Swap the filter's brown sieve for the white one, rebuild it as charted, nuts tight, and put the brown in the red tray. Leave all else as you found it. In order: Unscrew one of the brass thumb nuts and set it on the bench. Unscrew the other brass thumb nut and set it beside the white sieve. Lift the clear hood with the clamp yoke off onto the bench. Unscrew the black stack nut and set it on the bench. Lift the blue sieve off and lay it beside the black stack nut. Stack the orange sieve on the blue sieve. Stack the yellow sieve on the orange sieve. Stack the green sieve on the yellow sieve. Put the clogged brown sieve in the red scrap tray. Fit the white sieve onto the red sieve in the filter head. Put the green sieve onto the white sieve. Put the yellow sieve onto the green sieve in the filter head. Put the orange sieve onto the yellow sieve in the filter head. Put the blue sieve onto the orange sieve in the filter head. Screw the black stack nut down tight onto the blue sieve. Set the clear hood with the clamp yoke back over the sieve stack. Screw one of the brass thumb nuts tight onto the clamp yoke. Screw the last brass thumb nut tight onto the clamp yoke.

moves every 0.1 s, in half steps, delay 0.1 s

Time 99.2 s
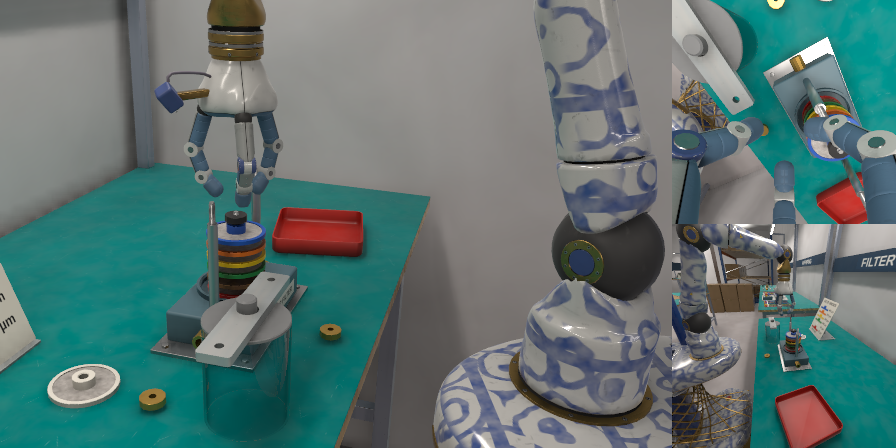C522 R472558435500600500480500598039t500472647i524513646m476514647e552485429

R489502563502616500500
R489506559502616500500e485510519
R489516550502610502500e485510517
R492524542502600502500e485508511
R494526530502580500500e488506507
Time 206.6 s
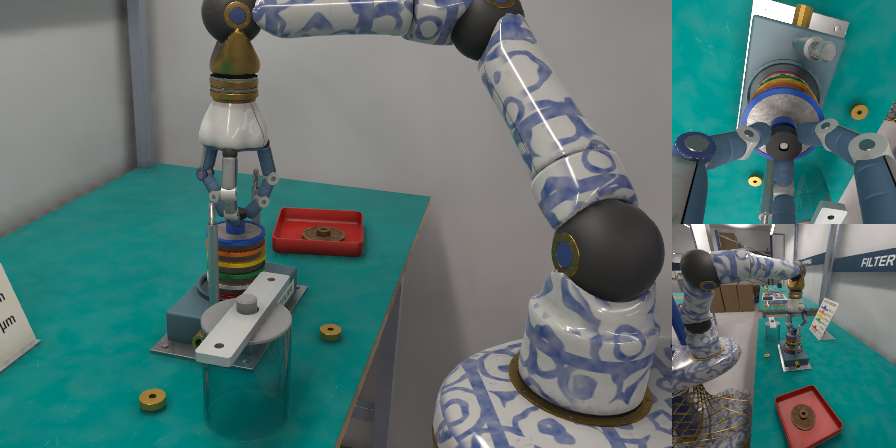C522 R468575456500600500585500447023t500480646i517510646m483510646e548512473

R502502500500594500500e503474478
R502502500500614500500
R502502500500620500500
R502502500500622498500
R502502500500624498500e498470462
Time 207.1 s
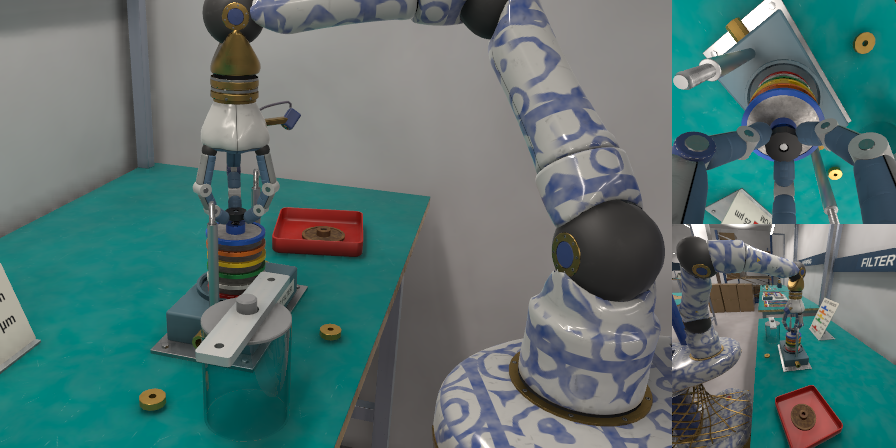C522 R468575456500600500498500400023t500480646i517510645m483510646e549503464

R502502500502624500500
R502502500502622500500
R502502500500624500500e496478464
R502502500500624500500
R502502500500622500500
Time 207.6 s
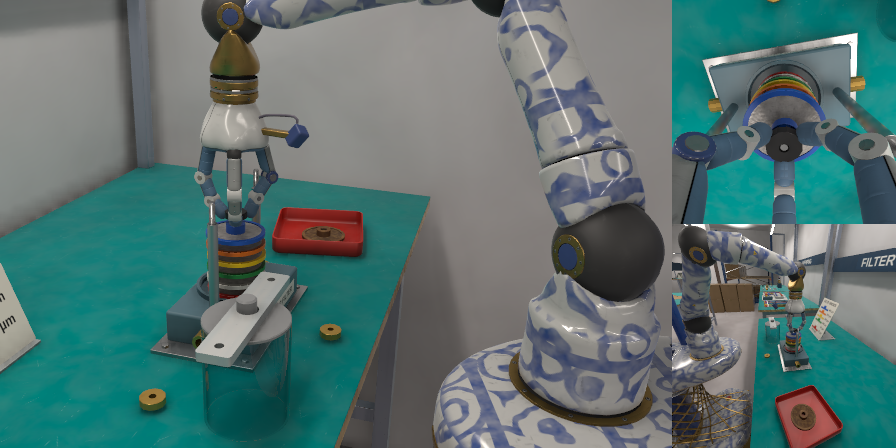C522 R468575456500600500414500449023t500480645i517510646m483510646e549497456

R502502500500622500500
R502502500500624500500e494488472
R502502500500624500500
R502502500500624500500
R502502500500624500500
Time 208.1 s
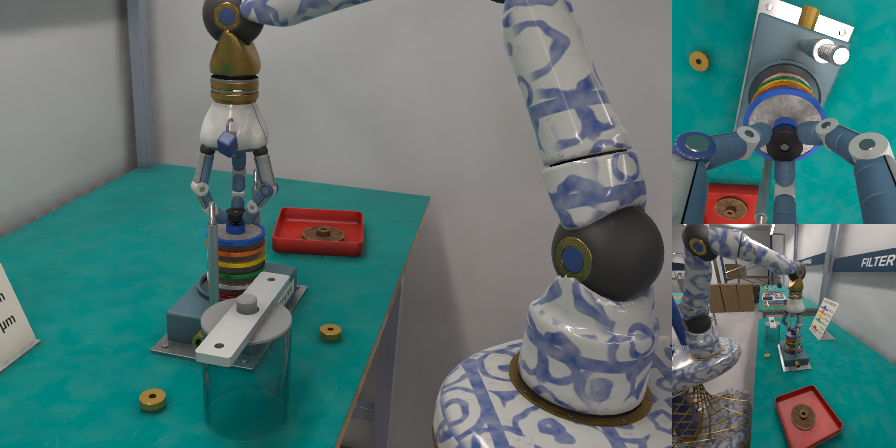C522 R468575456500600500417500555023t500481645i518510646m484510646e547493447

R500502500500624498500e493494480
R500502500500622498500
R500502500502622500500
R502502500502624500500
R502502500500624500500e497496484
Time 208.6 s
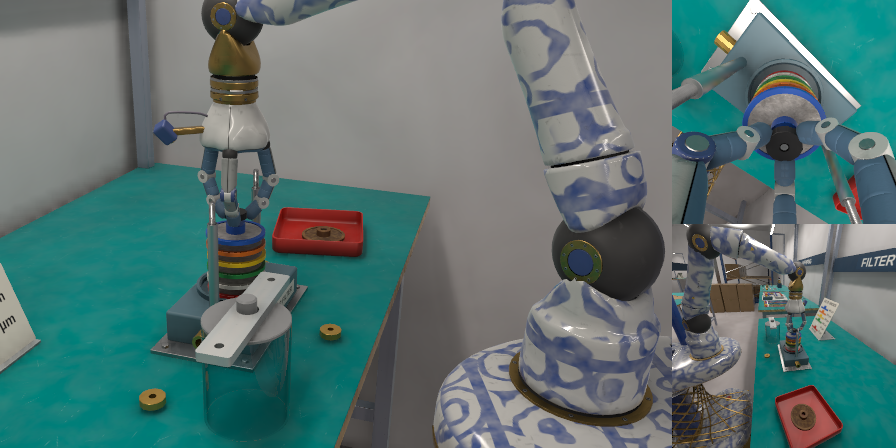C522 R468575456500600500526500597023t500480646i518509646m484510646e545491439

R500502500500622500500
R500502500502620500500t500511495i486493493m513492493
R500502500502602500500t500504498i495497498m505497498
R502502502500576500500t500499500i501500500m500501500
R502502502500516500500t500499500i501501500m499501500
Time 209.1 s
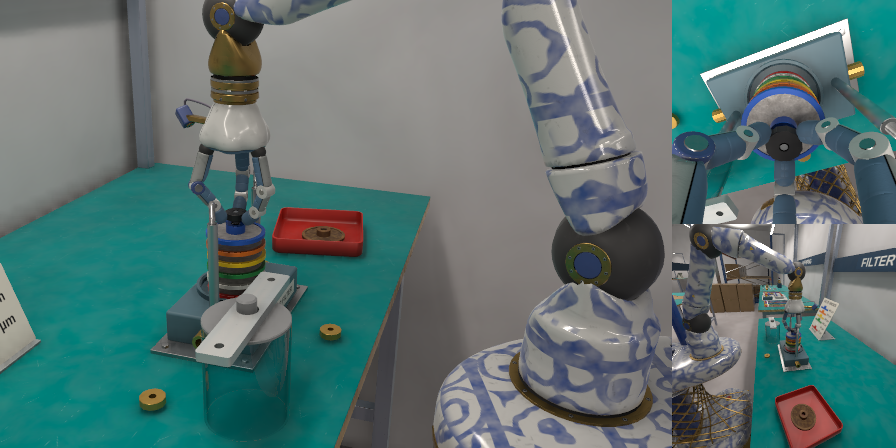C522 R468575456499600500594501534025t500479646i519509646m483510646e544490435

R500500500500454498500t500499500i502501500m499501500
R500500500500410498500t500498500i502501500m498501500e503504518
R500500500500388500500t500497500i503502500m497502500
R500498502498378500500i502501500
R500498500498378500500t500499500m498501500
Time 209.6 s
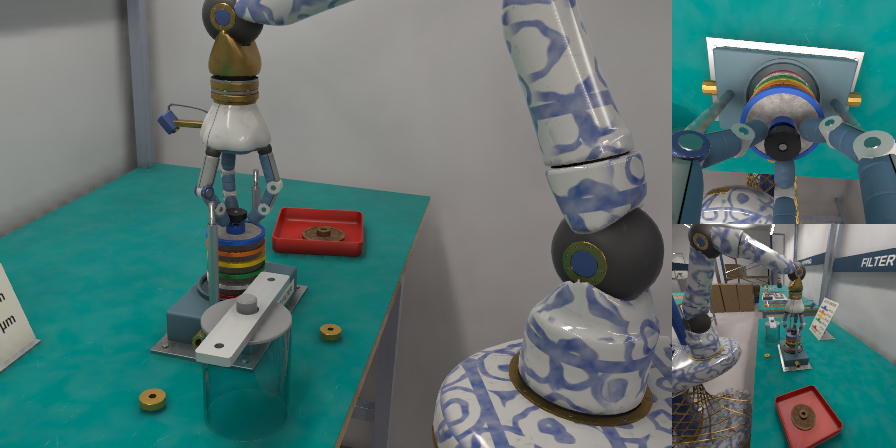C522 R468575456500600500544500590033t500475646i522512646m480512646e545491438

R500500500498378500500t500499500i501501500m498501500e507504522
R500500500500378500500m498501500
R500500500500376500500t500499500i501502500
R500500498498376500500i501501501e507508526
R500500500498378500500t500499501m499500501
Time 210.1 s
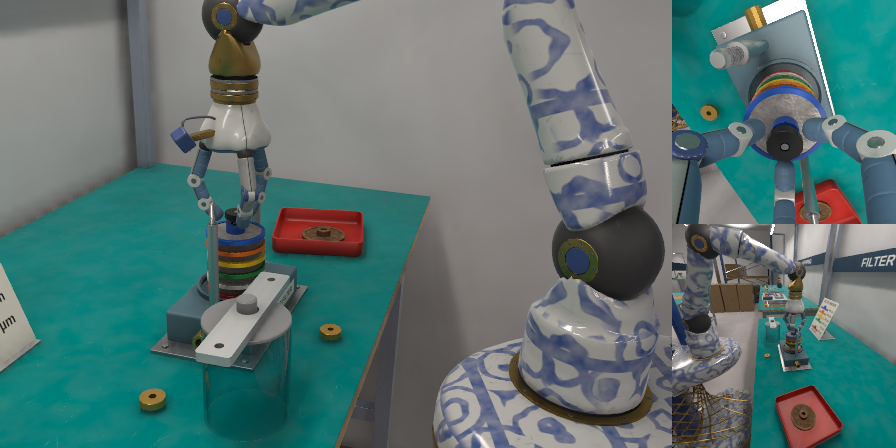C522 R468575456500600501447500585036t500474646i523513646m478514646e546491442

R500500502498380500500
R500500498500380500500e506514530
R500500498500378500500
R500500500498378500500
R500500500498378500500e504518536
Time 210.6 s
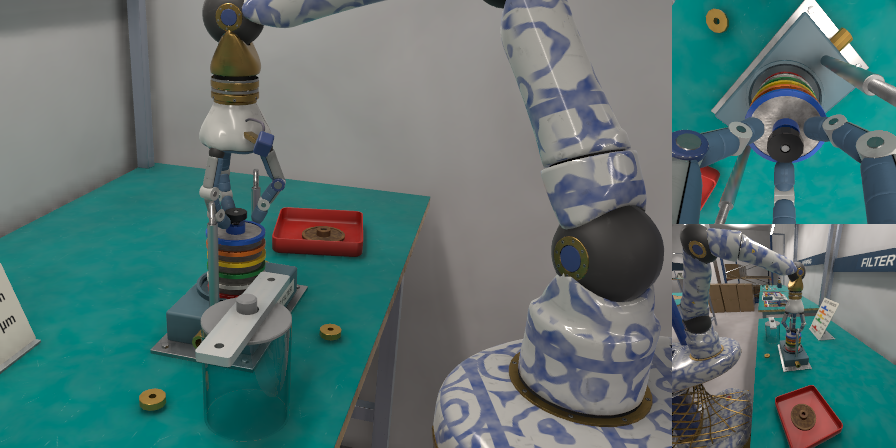C522 R468575456500600500401500489038t500473647i524513647m477514647e548495450

R500500500500378500500
R500500500500378500500e502524540
R500500498500378500500
R500502500500378500500
R500502500500380500500e498532542
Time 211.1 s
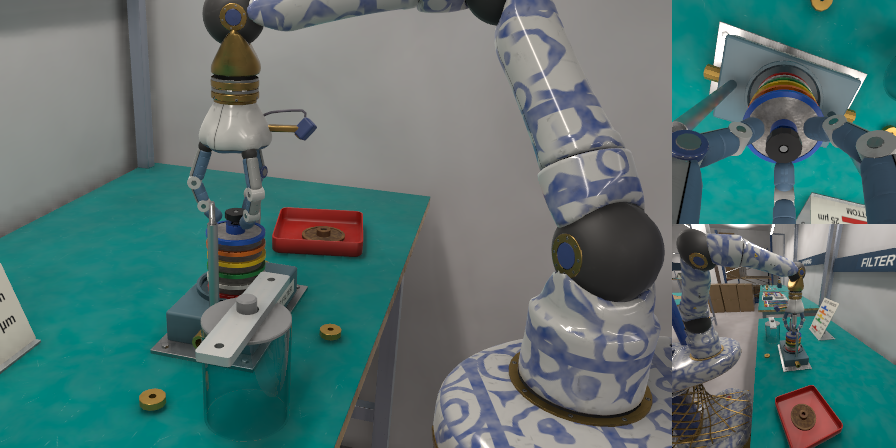C522 R468575456500600500477500403038t500473647i524513647m477514647e549501462

R498500500500378498500
R498500500500378500500
R500502498500382500500t500504500i497499500m503498500e496538538
R502502500500396500500t500506500i495497500m505497500
R500502502498418500500t500506500i495497500
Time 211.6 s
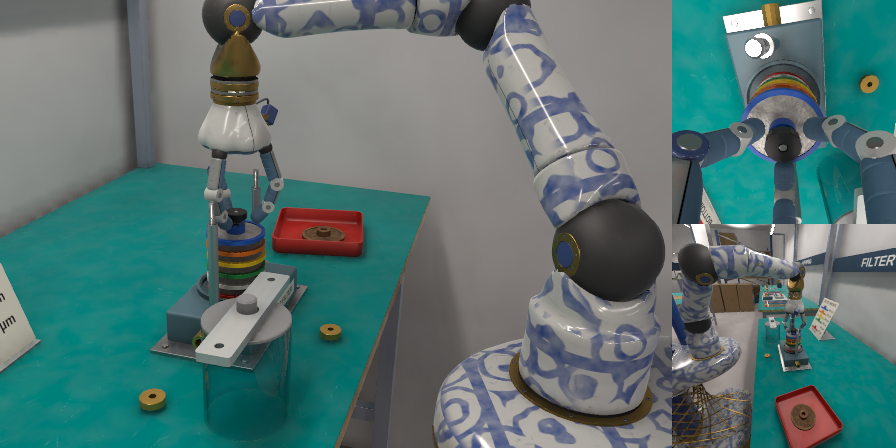C522 R468575456500600500568500427035t500475647i522513647m478513647e549509470

R500500500500452500500t500505500i495497500m505497500
Rt500505498i494497497m506496497
Rt500510495i488494494m513493493
Rt500512494i486492492m515492492
R500500500500506500500
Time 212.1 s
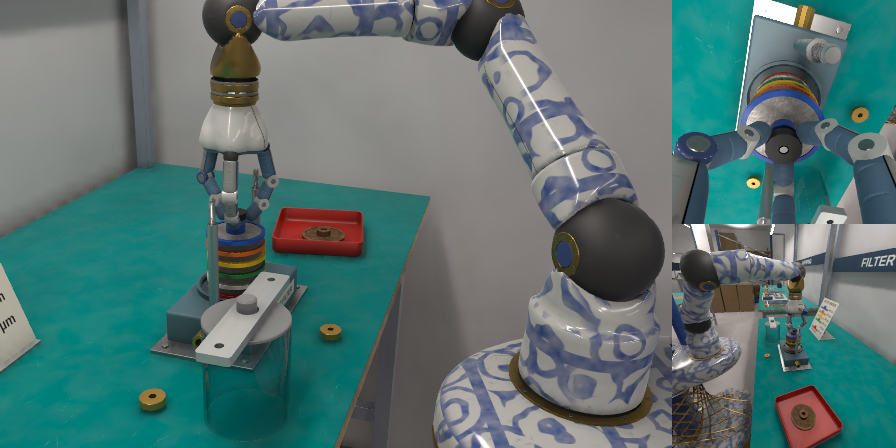C522 R468575456500600500587500450024t500480646i517510646m482510646e548513474

R500498498500532500500t500513494i485491492m516491491
R500498498500562500500m517490491
R502498500500592500500i484492491e503474476
R502498500500612500500t500512495i485493493m513491493
R502498500500622500500t500513493i483493491m515489491
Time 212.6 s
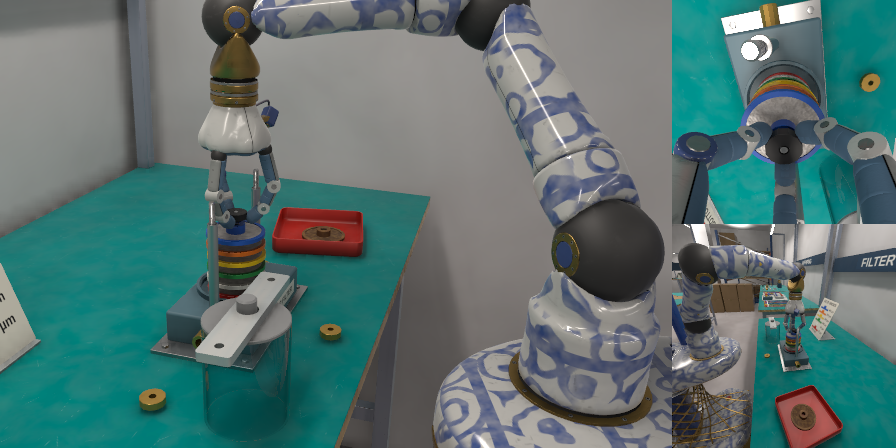C522 R468575456500600500540500408024t500480646i518509646m483511646e549507469

R500498500500622500500t500515493i482491490m518488490
R500498500500622500500m518488489e498470462
R500498500500624500500
R502498500500624500500
R502498500502622500500e496476464
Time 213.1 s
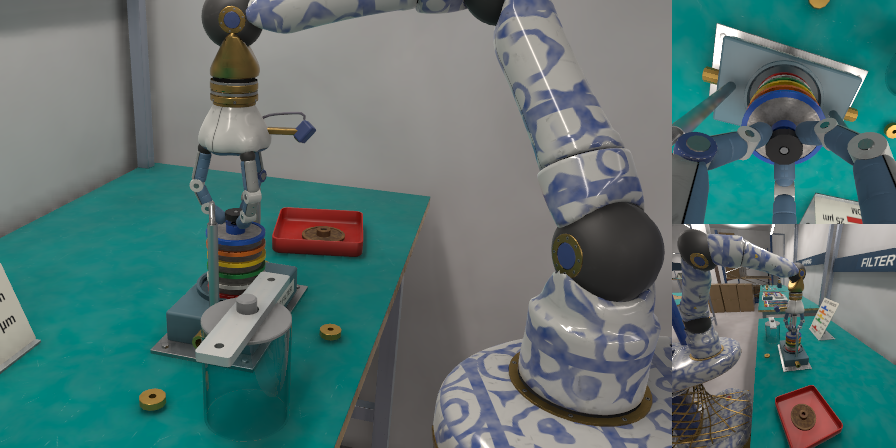C522 R468576456500600500435500424023t500481646i517509646m483510646e549498458

R502498500500622500500
R502498500500622500500
R500498500500622500500
R500498500500622500500e494488470
R502498500502622500500
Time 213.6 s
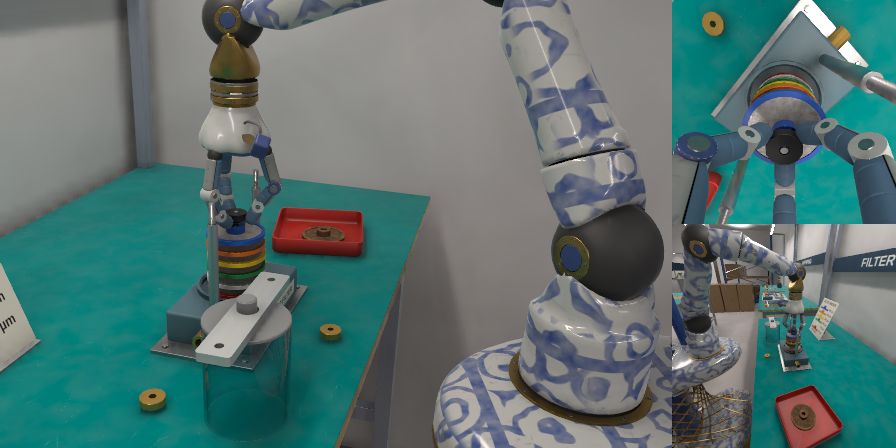C522 R468576456500600500403500526023t500481646i518509646m483510646e547494448

R502498500502622500500
R500498500500620500500
R500498500500622500500e495494482
R502498500500622500500
R502498500502622500500
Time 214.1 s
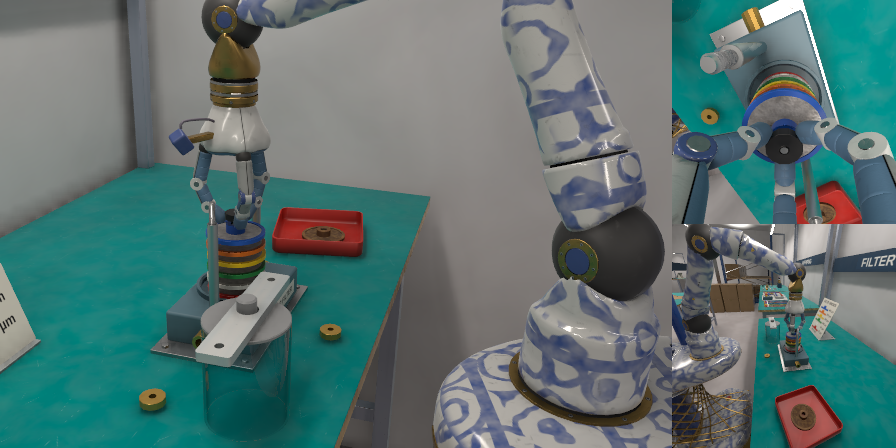C522 R468576456500600500470500595023t500481646i518509646m484510646e546492443

R502498500502624500500i481492490m516487490
R502498500500622500500
R502498500500622500500e497498486
R502496500502618500500t500511495i485494493m513491493
R502496500502604500500t500504498i495498498m505497498
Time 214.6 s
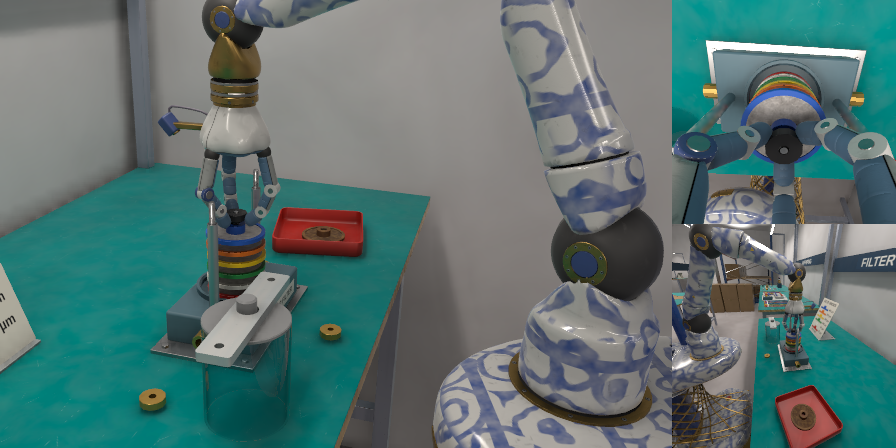C522 R468576456500600500573500568023t500480646i517509646m483510646e544491437

R502498500500576500500t500499500i501500500m500501500
R502498500500516500500t500499500m499501500
R500498500500454500500t500499500i501501500m498501500
R500498500500410500500t500499500i502502500e503502518
R500498500500388498500t500497500i504502500m497502500
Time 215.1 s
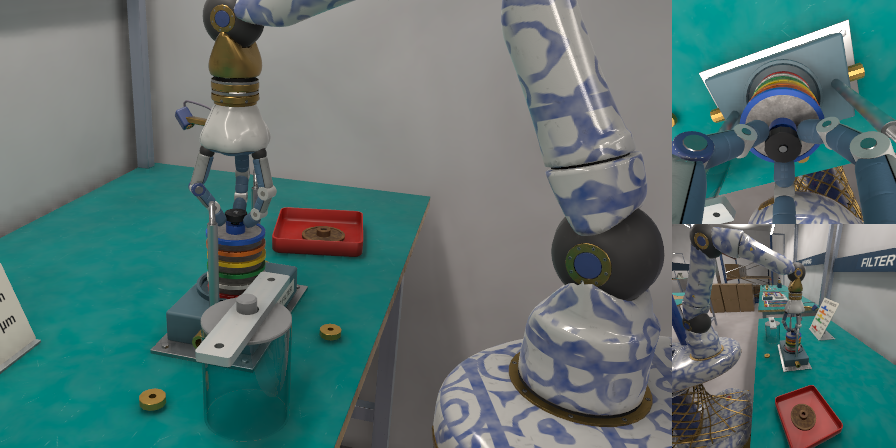C522 R468575456500600500578500563029t500477647i520511646m481511646e544490437

R500498500500380500500t500497499
R500498500498378500500i502501500
R500500500498378500500t500498500m498501500e507506522
R500500500500378500500i500501500
R500500500500378500500
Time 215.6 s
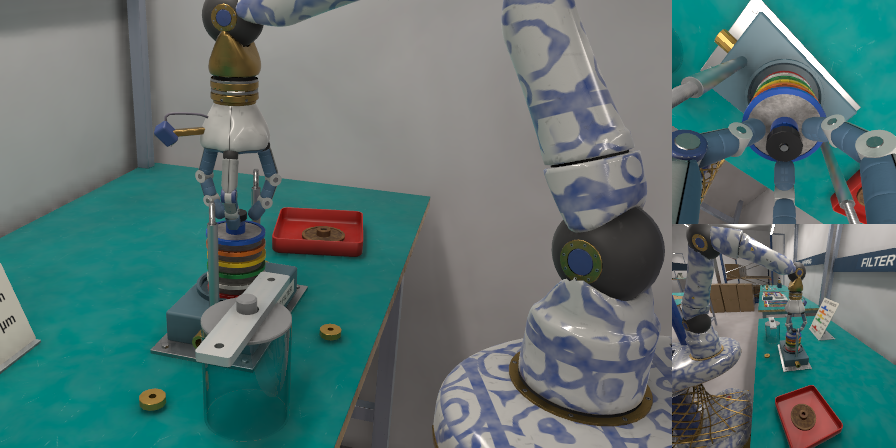C522 R468575456500600500478500598036t500474646i523512646m478513646e546491441

R500500500498378500500m499500500e505508526
R500500500498378500500i501501500
R500500500500378500500m499500500e506512530
R500500498500378500500
R500500500498378498500
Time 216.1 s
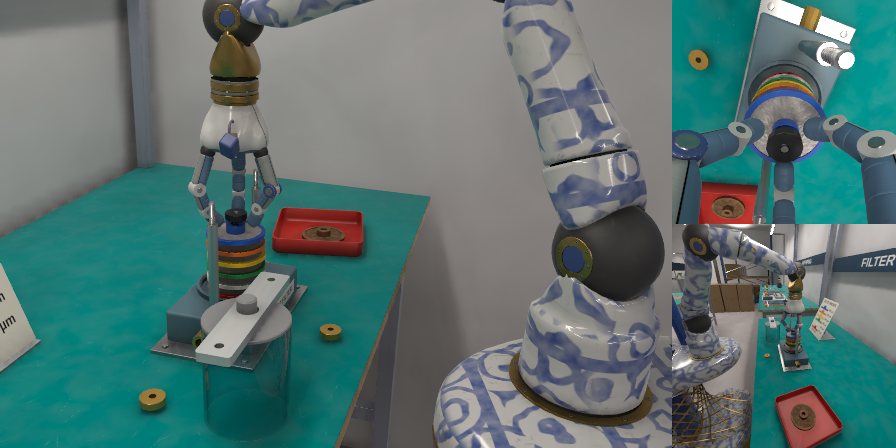C522 R468575456500600500403500522038t500473646i524513646m477513646e547494449

R500500500498380500500e504516534
R500500500500378500500
R500500500500376500500
R500500500500378500500e504524540
R500500500500378500500
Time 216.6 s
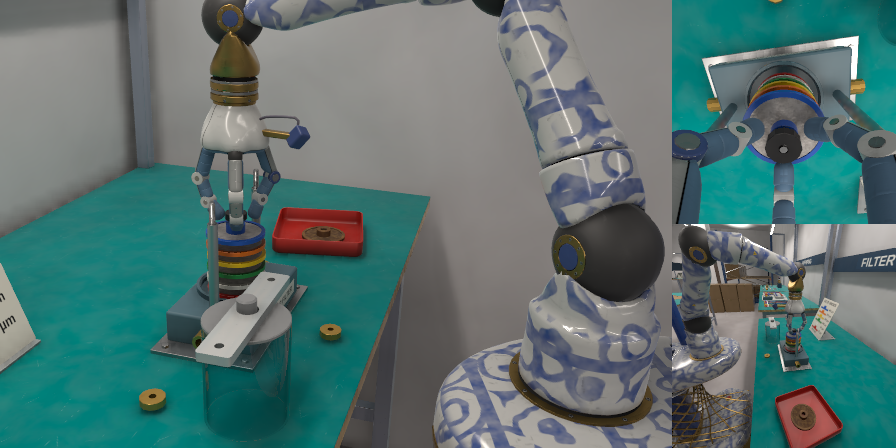C522 R468575456500600500429500430038t500473646i524513646m477513646e548497455

R500500500500378500500
R500500498500378500500e500532542
R500502500498378500500
R500502500498378500500
R498502500500382500500t500503500i498499500m502499500
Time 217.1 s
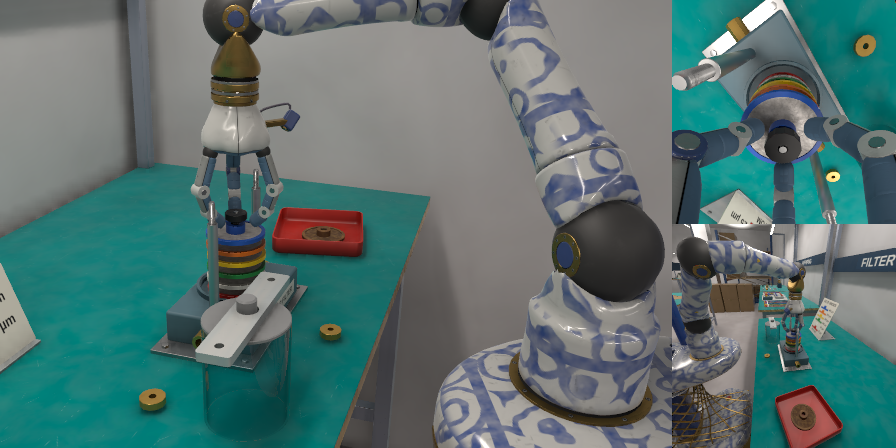C522 R468575456500600500532500405038t500473646i524513646m477513646e549505467

R500502500500396500500t500505500i496498500m504498500e494534532
R500502500500418500500
R500500500500454500500t500505500i496498500m504498500
R500500500500484500500i496498500m504498500
Rt500501499i498499499m502499499
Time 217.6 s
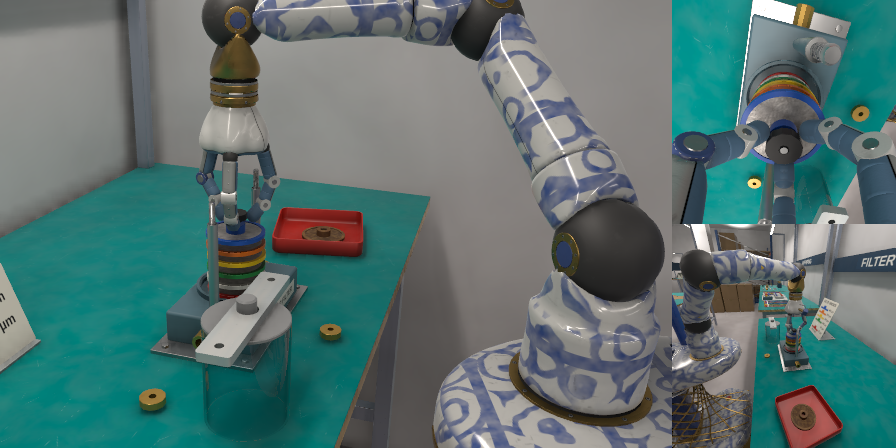C522 R468576456500600500586500450028t500478647i520511646m481511647e548512473

Rt500507497i492495496m509495496
R500500498500506500500t500513494i485491492m516491491
R500498500502532500500t500516493i482489490m519489489
R500498500502562500500
R502498500500592500500i482491490m517489490e503474476
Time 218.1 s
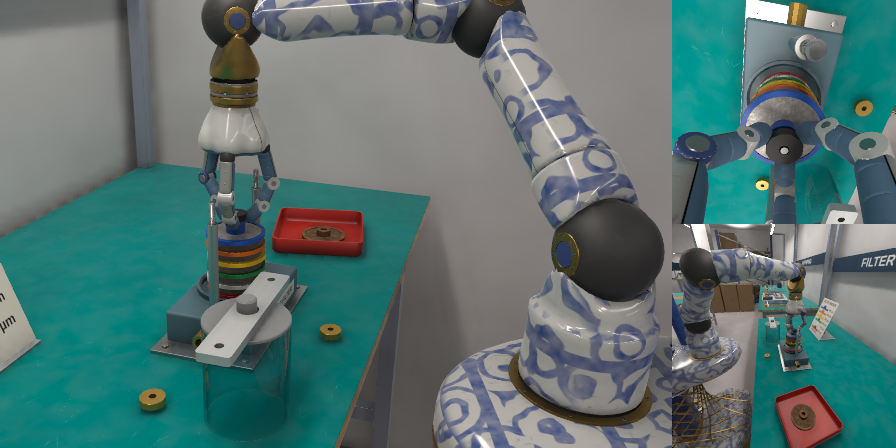C522 R468576456500600500578500437024t500480646i518509645m484511645e548511473

R502498500500612500500m516488490
R502498500500620500500
R502498500500622500500e500466462
R502498500500622500500
R502498500500622500500
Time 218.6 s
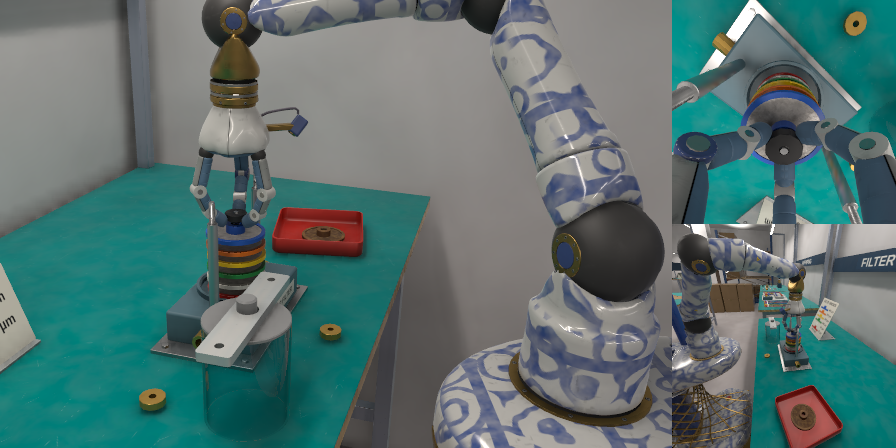C522 R468576456500600500475500403023t500480646i518509645m483510645e549501462

R502498500500622500500e498474462
R502498500500622500500
R502498500500622500500
R500498498502622500500e494484466
R500498498500622500500
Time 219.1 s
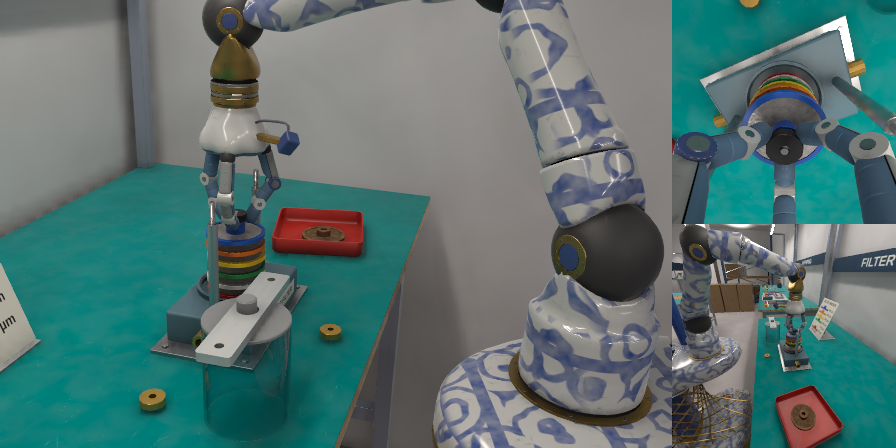C522 R468576456500600500405500470023t500481646i517510645m483510645e548496453

R500498500500622500500
R502498500500622500500
R502498500500622500500e495488474
R500498500500622500500
R500498500502622500500t500514493m516487491
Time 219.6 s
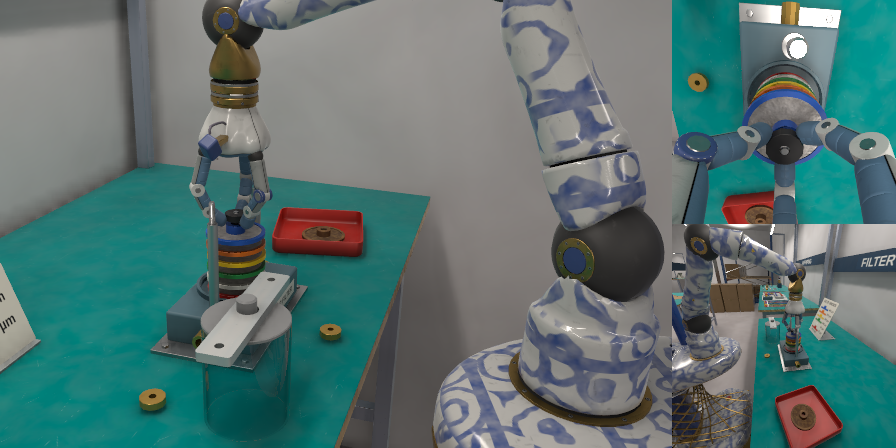C522 R468576456500600499440500580023t500481646i518510645m483510645e546492444

R502498500502622500500
R502498500500622500500e497496482
R502498500500622500500
R502498500502622500500
R500498500502622500500
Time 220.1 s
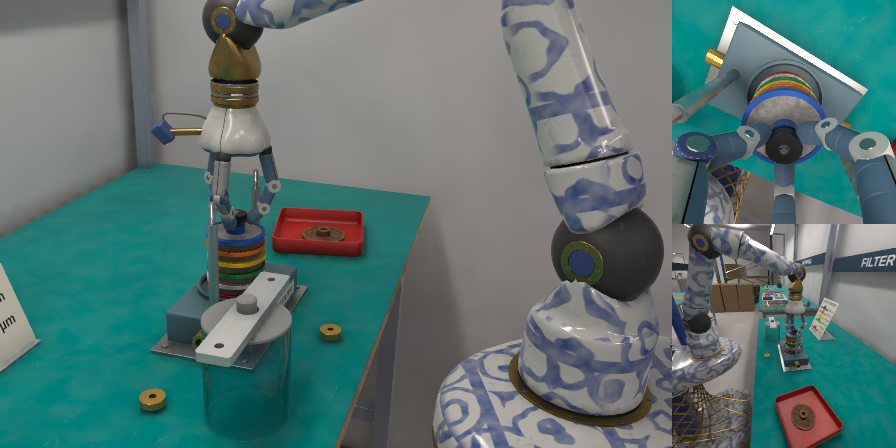C522 R468576456500600500546500589023t500480646i518509645m483510646e545491438

R500498500500620500500t500511495i486494494m512491493e495496488
R502498500500604500500t500504498i495498498m504497498
R502498500502576500500t500499500i501500500m499500500
R500498500502516500500t500499500i501501500m499501500
R500498500500454500500t500499500i501501500m499501500
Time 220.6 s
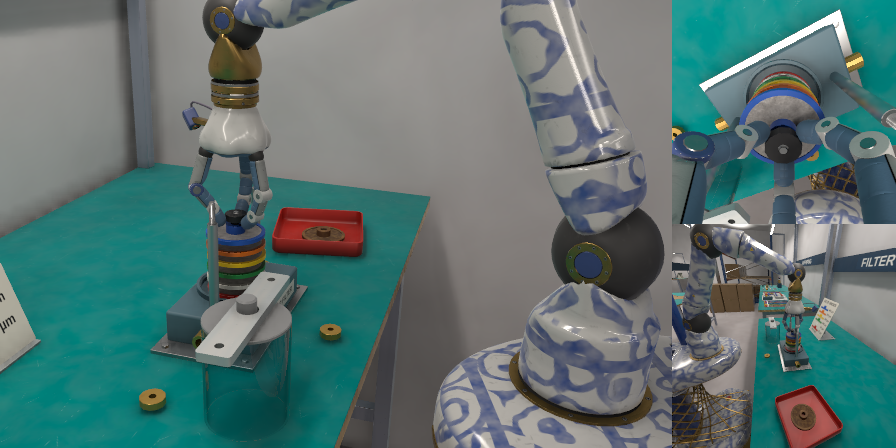C522 R468576456500600500594500535027t500478646i520510646m482511646e544490435

R500498500498410500500t500498500i501501500m498501500
R500498500500388500500t500497500i503502500m497502500e505504520
R500498500500380500500
R500498500500378500500t500498500
R500498500498378500500m498501500
